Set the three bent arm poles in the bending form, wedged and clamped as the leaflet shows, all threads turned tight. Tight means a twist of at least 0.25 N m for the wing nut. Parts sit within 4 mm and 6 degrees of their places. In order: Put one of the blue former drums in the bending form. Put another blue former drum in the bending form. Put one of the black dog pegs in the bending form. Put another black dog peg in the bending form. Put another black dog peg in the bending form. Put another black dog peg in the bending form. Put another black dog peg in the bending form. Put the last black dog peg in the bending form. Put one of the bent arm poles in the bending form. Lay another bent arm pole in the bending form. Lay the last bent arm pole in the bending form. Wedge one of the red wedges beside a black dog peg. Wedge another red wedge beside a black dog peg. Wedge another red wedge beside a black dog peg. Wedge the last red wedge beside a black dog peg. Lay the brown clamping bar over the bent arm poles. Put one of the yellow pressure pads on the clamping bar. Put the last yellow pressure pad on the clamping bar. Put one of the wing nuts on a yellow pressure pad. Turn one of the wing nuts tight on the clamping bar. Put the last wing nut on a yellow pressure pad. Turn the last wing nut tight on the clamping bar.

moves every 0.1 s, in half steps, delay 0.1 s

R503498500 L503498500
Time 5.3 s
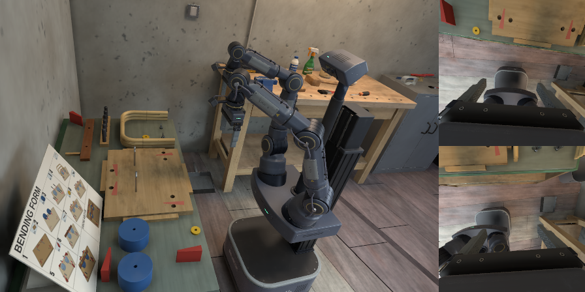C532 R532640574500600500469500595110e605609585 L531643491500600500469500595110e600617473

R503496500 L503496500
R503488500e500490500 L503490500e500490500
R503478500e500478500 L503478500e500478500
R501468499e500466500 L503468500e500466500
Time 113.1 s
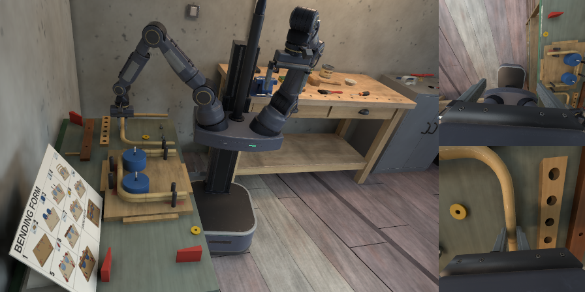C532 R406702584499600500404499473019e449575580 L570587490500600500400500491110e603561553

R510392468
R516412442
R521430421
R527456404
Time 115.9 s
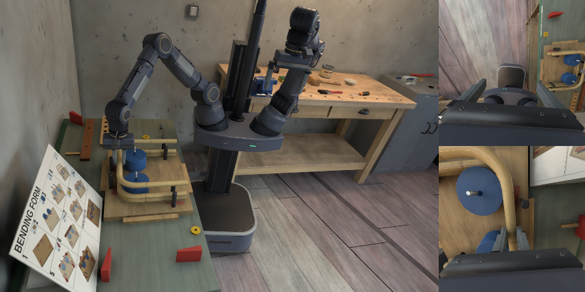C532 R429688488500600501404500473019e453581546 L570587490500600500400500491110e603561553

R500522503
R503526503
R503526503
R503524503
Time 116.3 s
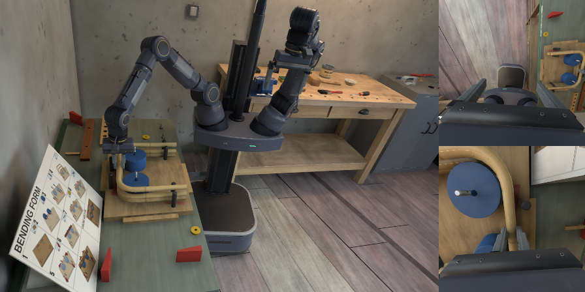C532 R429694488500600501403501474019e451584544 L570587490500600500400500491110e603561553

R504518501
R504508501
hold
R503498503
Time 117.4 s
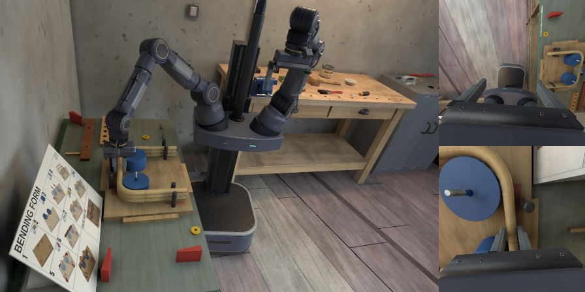C532 R429697488500600501403500474032e451586542 L570587490500600500400500491110e603561553

hold
hold
R500482503
R497464506500504500540
R486448522499522501540
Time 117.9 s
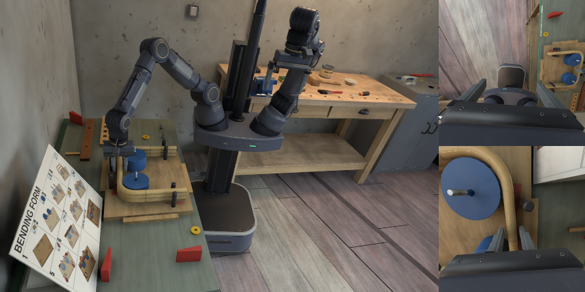C532 R429695488500600501403500474032e451586543 L570587490500600500400500491110e603561553

R470444543499542501540
R454458564499564501540
R444480577497578500540
R441496583497584500540
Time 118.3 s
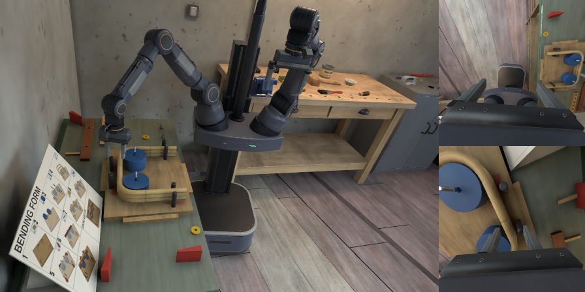C532 R422686498500600500400500509056e453579550 L570587490500600500400500491110e603561553

R438496585496586501532
R439496584496584501500
R439496584497584500500
R438498585497586500500
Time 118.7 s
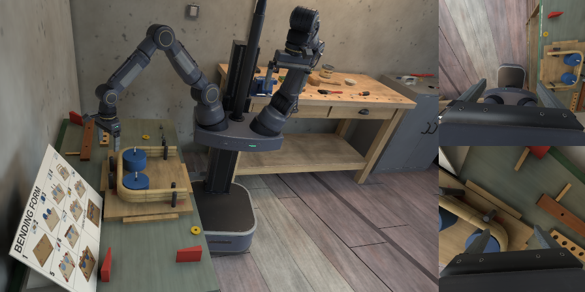C532 R409686515498600497424500565095e454575556 L570587490500600500400500491110e603561553

R438498585496586499500
R441496583496584499500
R438496585496586499500e481508521
R441496583496584499500
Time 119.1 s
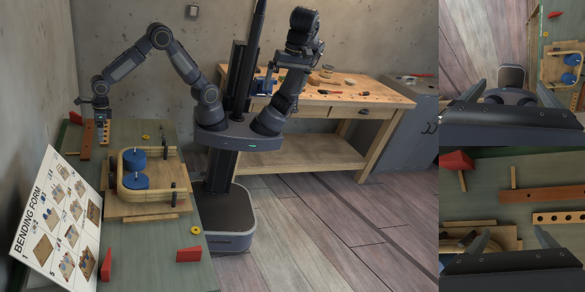C532 R396685533498600496478503597095e452576560 L570587490500600500400500491110e603561553

R438498585494584497500
R438496583494584497500
R439496584494584497500
R441496583494584497500
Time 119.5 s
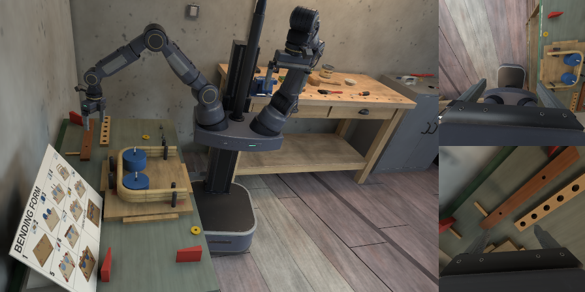C532 R382685550497600494539507592095e447579563 L570587490500600500400500491110e603561553

R439498584494584497500
R439498584493584496500
R439498584493584496500
R439496584493584496500
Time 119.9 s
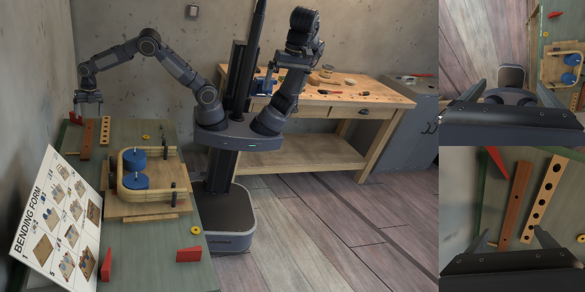C532 R370685568495600492585508552095e441585566 L570587490500600500400500491110e603561553

R439496584493584496500
R438496585493584493500
R441498583493584493500
R442506578492580494500
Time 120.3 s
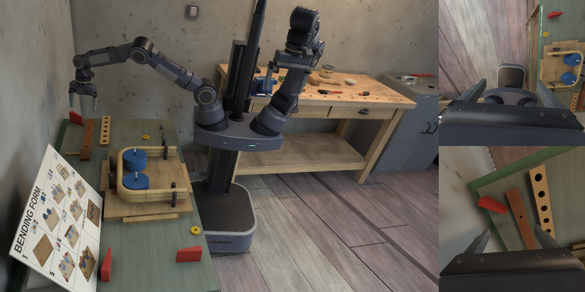C532 R357684585495599490600505493095e432597572 L570587490500600500400500491110e603561553

R450516566493568496500
R466532542496546496500
R483540517499522499500
R493536504
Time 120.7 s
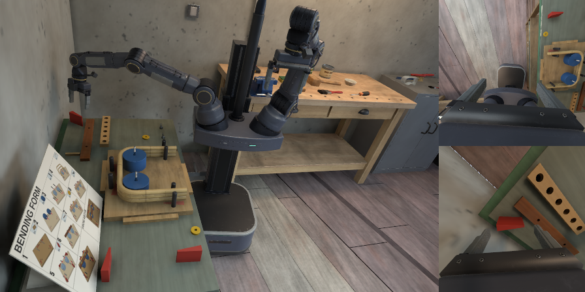C532 R348689596494599488588500453095e425612581 L570587490500600500400500491110e603561553

R499522499
R500510497
hold
hold
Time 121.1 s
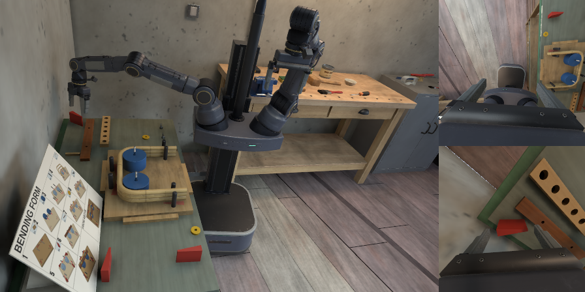C532 R347694596494599489588500452095e424617582 L570587490500600500400500491110e603561553

hold
R500510500499500501500
R500526497
R499542496499498501500
R499548493
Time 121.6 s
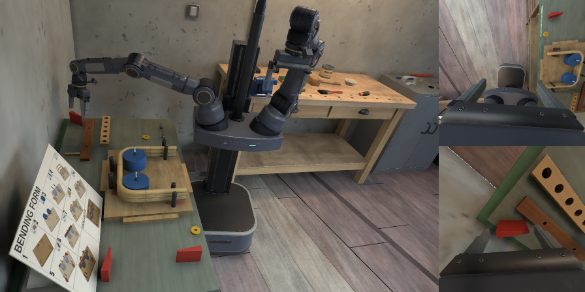C532 R347698596493599488588500452095e423618582 L570587490500600500400500491110e603561553

R499546496499500501500
R500534497
R500518500
hold
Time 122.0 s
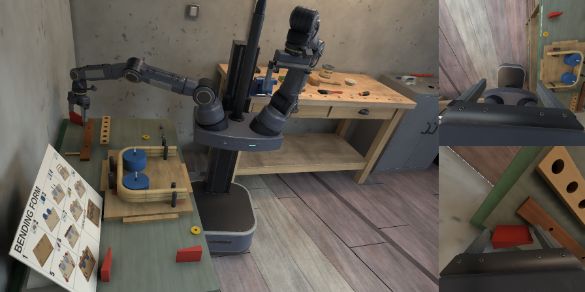C532 R346707595493599487588500452095e422624582 L570587490500600500400500491110e603561553

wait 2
R503498500500500500460
R503498500500500500460
R501498501500500500460
hold
R503498503500500500460
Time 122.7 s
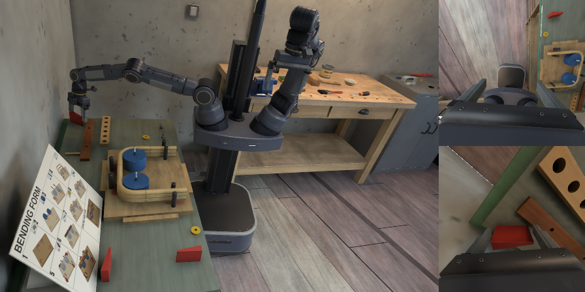C532 R346707595493599487588500452083e422625583 L570587490500600500400500491110e603561553

R503498500500500500490
R503498500500500500490
R501498501500500500490
hold
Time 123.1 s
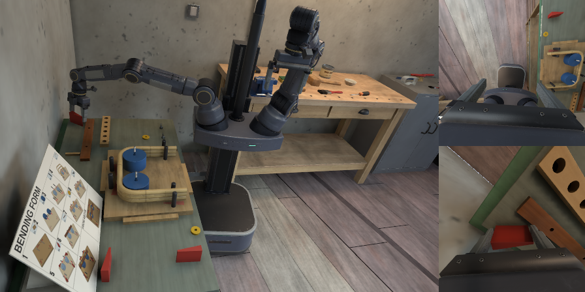C532 R346707595493599487588500452079e422625582 L570587490500600500400500491110e603561553

hold
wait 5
R503482500
R506466494500496500500
R519450473501486501500
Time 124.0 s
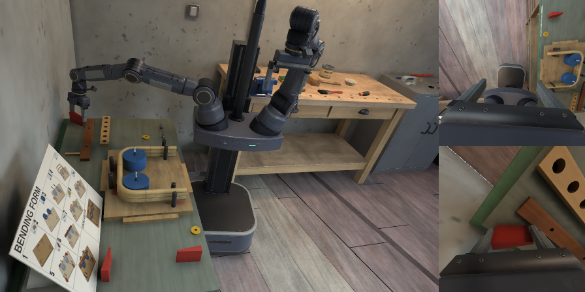C532 R346706595493599487588500452079e422624583 L570587490500600500400500491110e603561553

R536450451503474500500
R553454423504460501500
R563470407506452500500
R569476396506448500500
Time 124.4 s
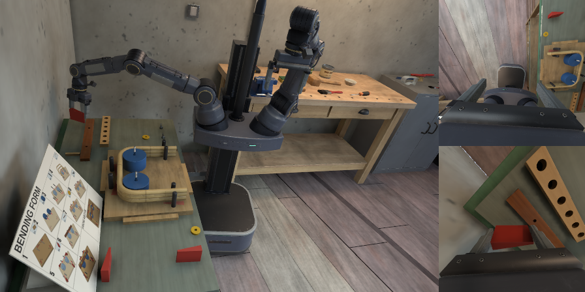C532 R352697585494599488595502468079e426609574 L570587490500600500400500491110e603561553

R572476396506448500500
R571474398506448500500
R572474396504446499500
R572476396504446499500
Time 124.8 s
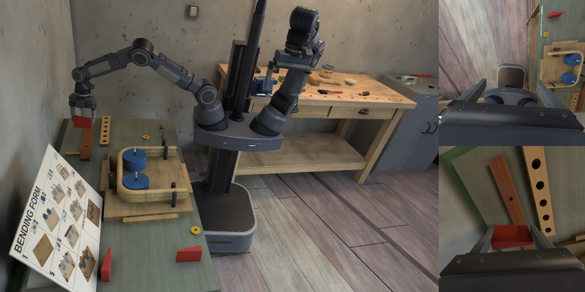C532 R366692563498600491600503506079e436594561 L570587490500600500400500491110e603561553

R571476398503446497500
R571476395501446499500
R569476396501448499500
R569476396501446499500
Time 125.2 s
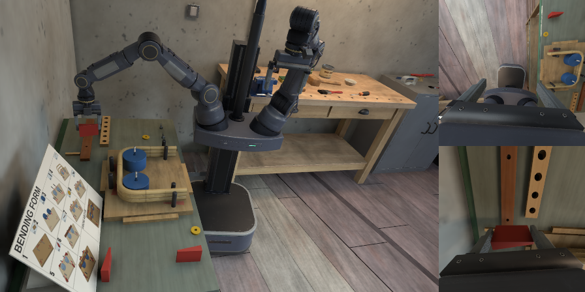C532 R383687538502600494587501548079e447584553 L570587490500600500400500491110e603561553

R571476398501446496500
R569474399501448496500e524488479
R569474396500448497500
R569476396500446497500
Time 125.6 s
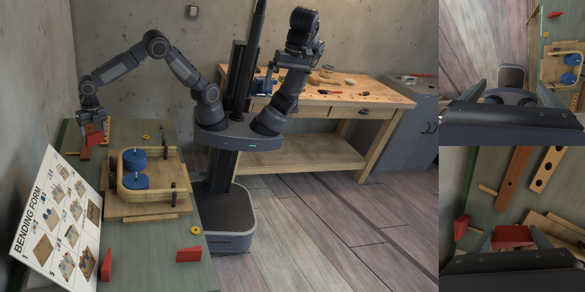C532 R395683518506600496566499575079e451581549 L570587490500600500400500491110e603561553

R571476398499448496500
R571476398499448496500
R572474396497446494500
R571476398497446494500
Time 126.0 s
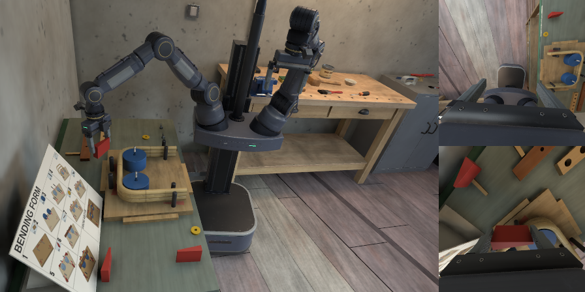C532 R409678496509600499533498595079e456581542 L570587490500600500400500491110e603561553

R569478396497448494500
R563484407496454496500
R550494426496462496500
R535512452497474497500
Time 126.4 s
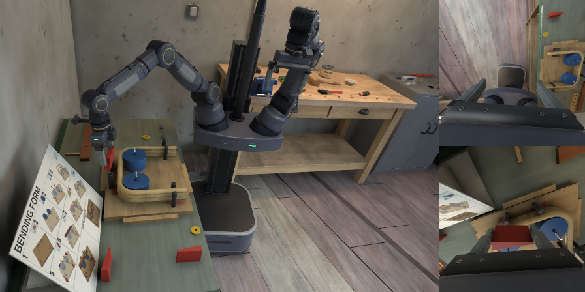C532 R423674475513599501496499600079e458586533 L570587489500600500400500491110e603561553

R516532479499488499500
R506532494
R501522501
R503508503
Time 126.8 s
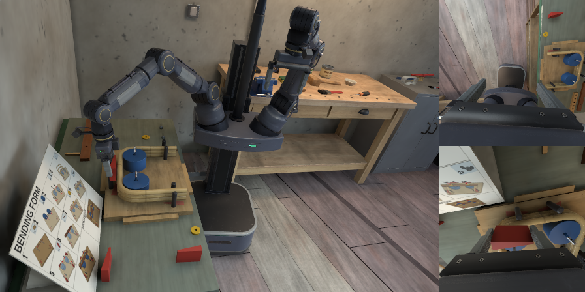C532 R427679468514599502484500599079e459591528 L570587490500600500400500491110e603561553

R503502503
hold
hold
R500508503
R500520500
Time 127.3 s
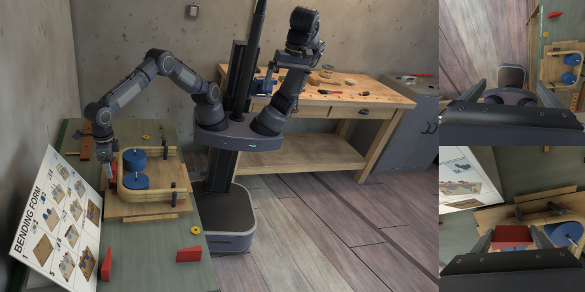C532 R428681468514599502484500599079e458591528 L570587490500600500400500491110e603561553

R501534501
R501544501500500500500
R500558503
R500566503
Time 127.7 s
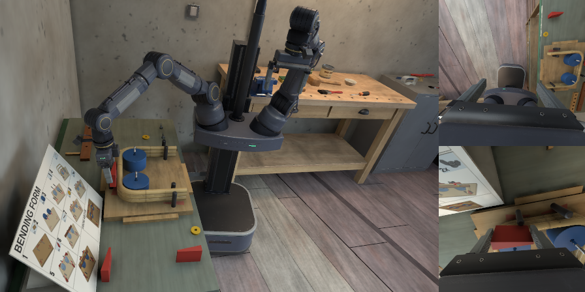C532 R427687468514599502484500599079e457595526 L570587490500600500400500491110e603561553

R500558511
R500542520
R497520525
R498506524
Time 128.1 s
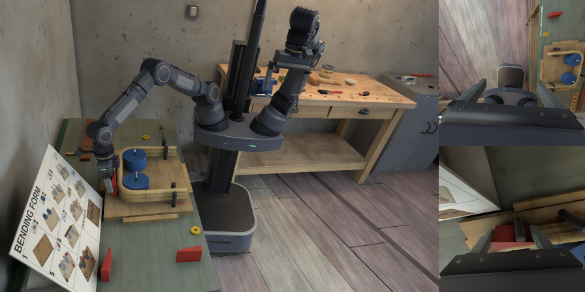C532 R427700469514599502484500599079e455600524 L570587490500600500400500491110e603561553

R500498517
hold
hold
hold
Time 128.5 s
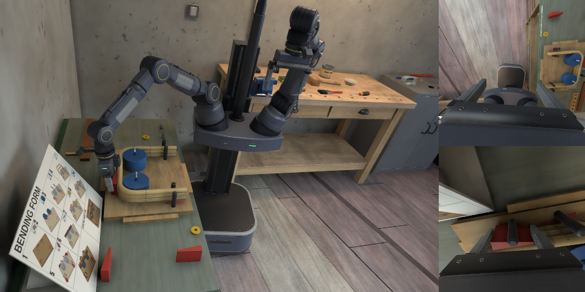C532 R427701473514599502484500599079e455598525 L570587490500600500400500491110e603561553

R501498501500500500510
R501498501500500500509
hold
hold
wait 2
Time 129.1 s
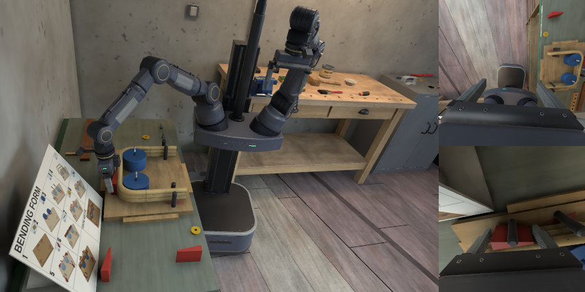C532 R426701472514599502484500599088e455599525 L570587490500600500400500491110e603561553

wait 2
R501482501
R501464501
R501436501
R503420503
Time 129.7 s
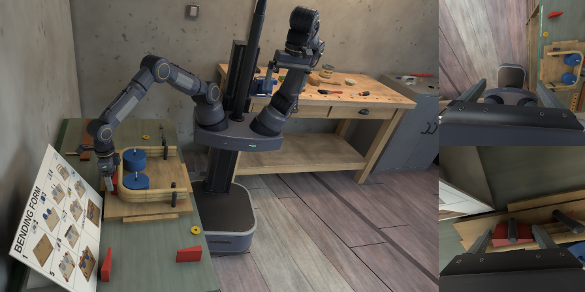C532 R426698472514599502484500599088e455597526 L570587490500600500400500491110e603561553

R501426501
R501450501
R501476501
hold
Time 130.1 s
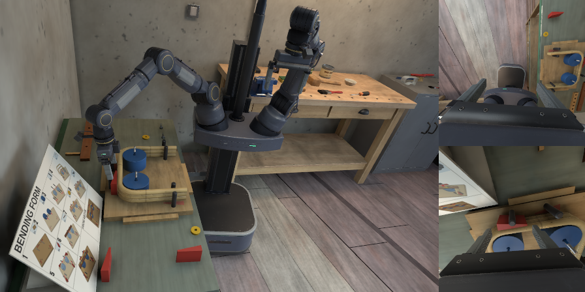C532 R427684472514599502484500599088e458590529 L570587490500600500400500491110e603561553

hold
B501500500
B507501500
B518503500
R503498500 B532506500
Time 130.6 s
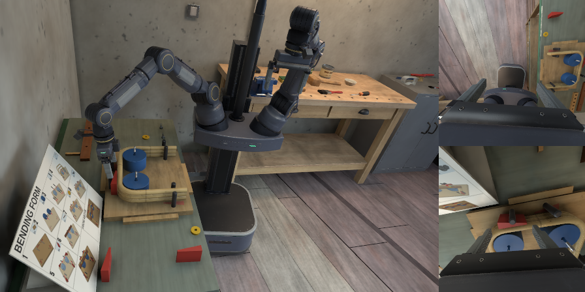C532 R427683472514599502484500599088e458590529 L570587489500600500400500491110e604561552

B544508500
R503498497 B553510499
B559511499
B563511499
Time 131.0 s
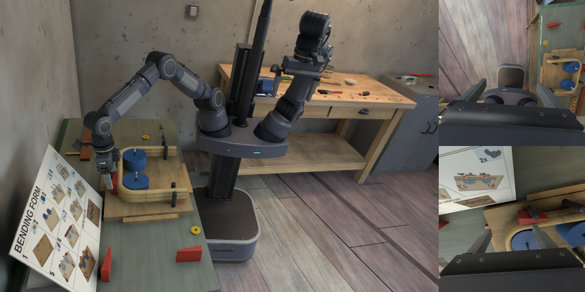C532 R431683455514599502484500599088e463590512 L575587472500600500400500491110e608561535

B564511500
B562511500
B556510500
B548509499
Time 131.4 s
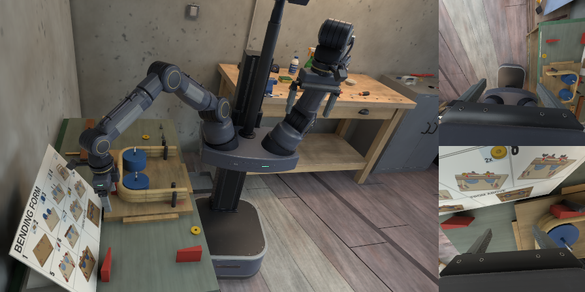C532 R438684429514599502484500599088e469590486 L582587446500600500400500491110e615561509

B538507499
B526505500
B513502500
hold
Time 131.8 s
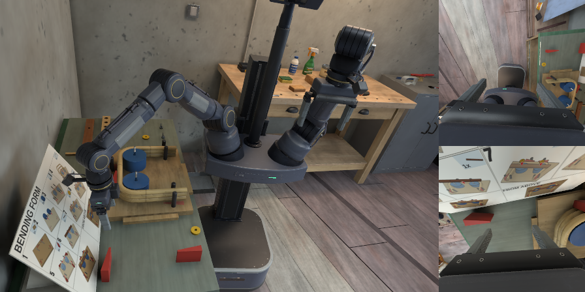C532 R442683413514599502484500599088e474590470 L586587429500600500400500491110e620561493

hold
hold
hold
hold
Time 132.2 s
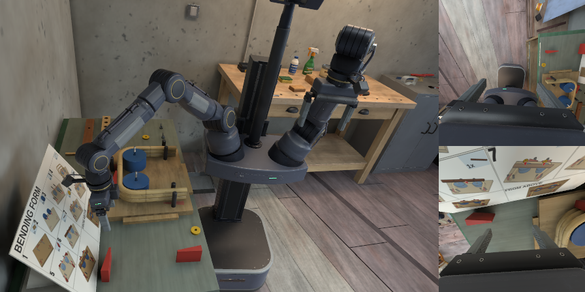C532 R442683413514599502484500599088e474590470 L586587430500600500400500491110e620561492

hold
hold
R499482504
R493466510499500501508
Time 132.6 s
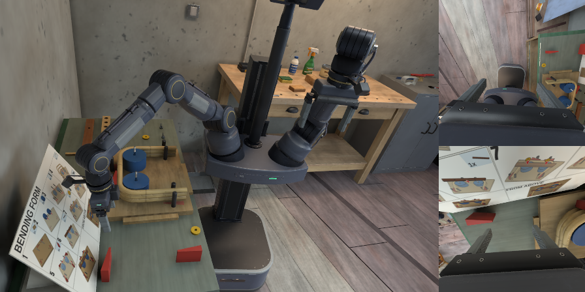C532 R443683412514599502484500599088e474590469 L586587429500600500400500491110e620561492

R480456534499498504500
R468456565498496507500
R455470594496496510500
R449484611496494513500
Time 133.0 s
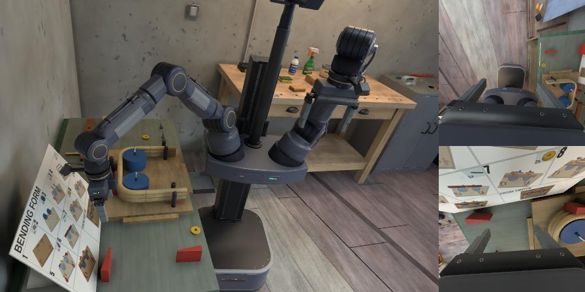C532 R438676419511599501483500599096e475584475 L586587429500600500400500491110e620561492

R445492618497494514500
R442492618497494514500
R433492615497494514500
R426490611497494514500
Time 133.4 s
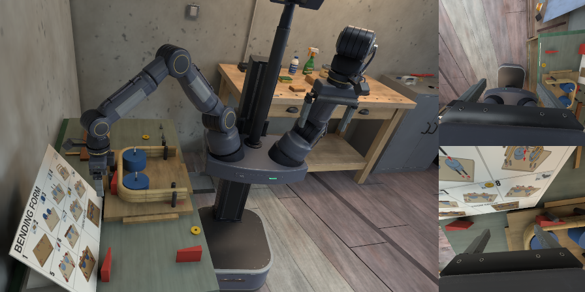C532 R427674442502600499479502598096e475574489 L586587429500600500400500491110e620561492

R415490602496494515500
R407492594496492515500
R397492584497492514500
R390492576497494514500
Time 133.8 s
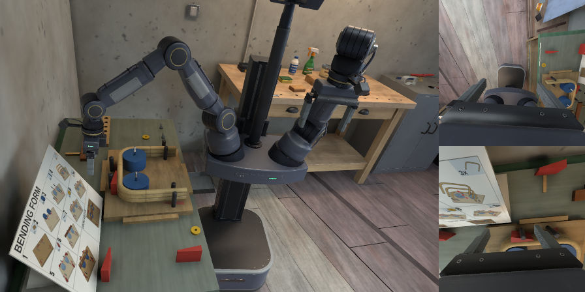C532 R410672464492600495474502596096e473572498 L586587429500600500400500491110e620561492

R385494568497494514500
R386502561497494517500
R393522548497494514500
R405542537497496511500
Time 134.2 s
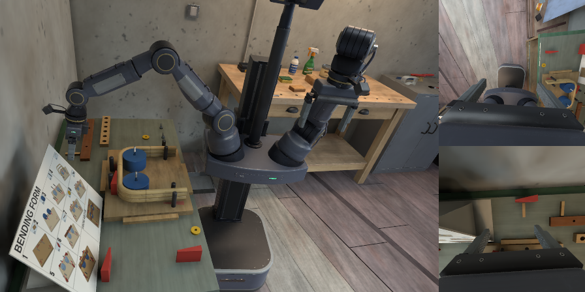C532 R386672478482598493469501595096e464579501 L586587429500600500400500491110e620561492

R423566524500498508500
R445578512498498507500
R467572501
R482558498
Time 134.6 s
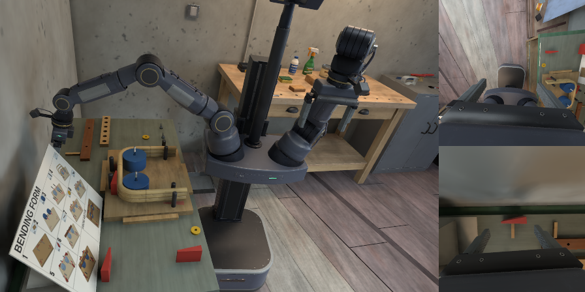C532 R369684484476597492467500594096e453593501 L586587429500600500400500491110e620561492

R490540496
R496524499
R500508500
R501502501
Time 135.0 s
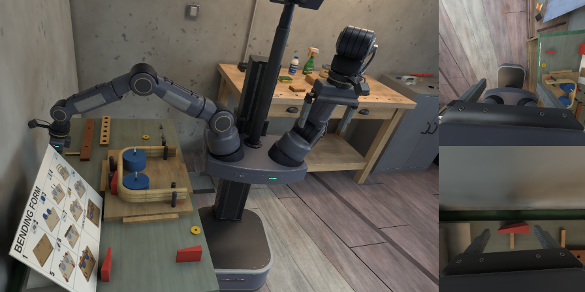C532 R366694483476597491466500594096e449600501 L586587429500600500400500491110e620561492

hold
hold
R499510501
R493524501
R490540501
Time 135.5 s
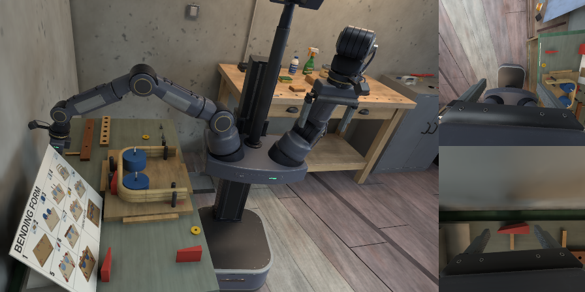C532 R366696483476597491467500594096e448603500 L586587429500600500400500491110e620561492

R489546500
R490542498501500501500
R493530498
R497516497500500500500
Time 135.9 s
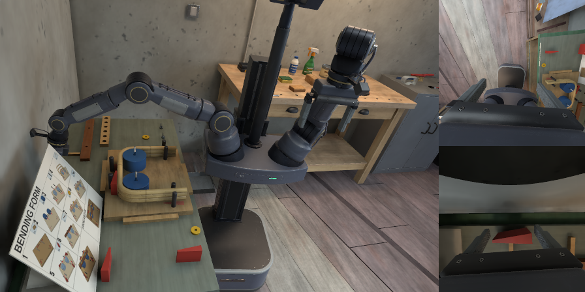C532 R363705483475597492467500594096e445610499 L586587429500600500400500491110e620561492

R500504500
hold
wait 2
R503498503
R506496503500500500460
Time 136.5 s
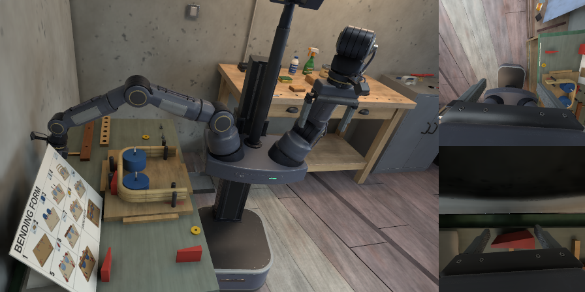C532 R363707483476597492467500594096e445611499 L586587429500600500400500491110e620561492

R504496501500500500460
R501498501500500500460
hold
hold
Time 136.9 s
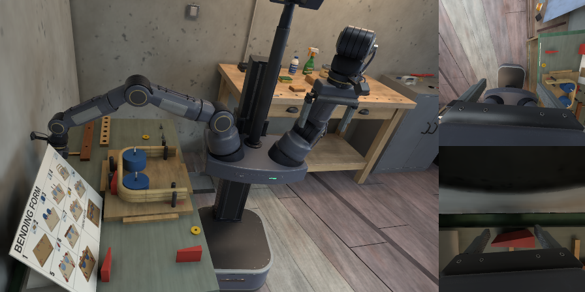C532 R363707483476597492467500594095e445611499 L586587429500600500400500491110e620561492

R501498501500500500460
R501498501500500500490
R501498501500500500490
R503498503500500500490
hold
hold
R501498501
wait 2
R501480501
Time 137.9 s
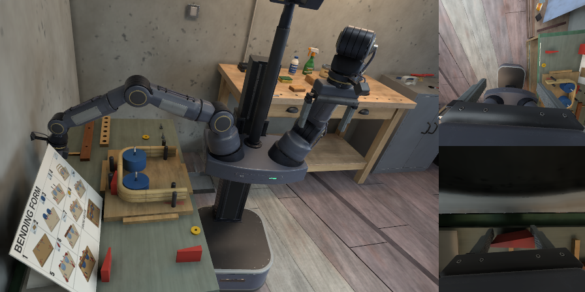C532 R363707483476597492467500594079e445611499 L586587429500600500400500491110e620561492

R506460503
R524426510
R546410519
R576410532
